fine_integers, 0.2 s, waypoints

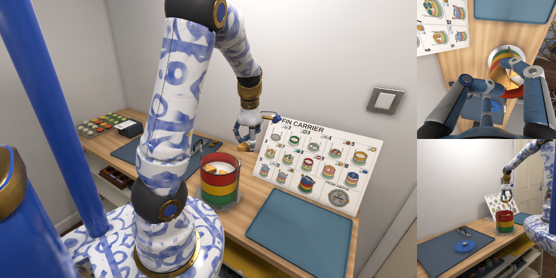R 473 113 258, 17 1 -99, -97 18 -17, 47, tips 0 23 115, 31 18 148, -30 18 148. Base. Camera -60 -309 648, 54 68 -50, 78 -62 0
47295,11348,25804,-19259,23048,-1574,4674,0,2323,11475,3077,1758,14759,-3043,1819,14775,0,0,0

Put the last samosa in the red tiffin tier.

45061,16221,24975,-21942,19838,-1757,3105,0,2339,11407,1998,1638,14534,-1906,1712,14543,13,-51,0
